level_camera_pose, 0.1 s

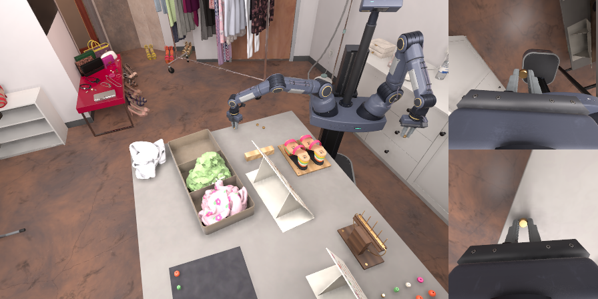R -4 1220 1422, 0 100 0, 73 0 -68, 19. L 935 1036 1065, 0 100 0, -98 0 22, 18. Base. Camera 1241, -5 71 70, 100 7 0
R499805606500600500573500432019 L734759516500600500402500522018 B500500500

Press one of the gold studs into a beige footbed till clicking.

R503798602500600500576500435000 L734759516500600500402500522000
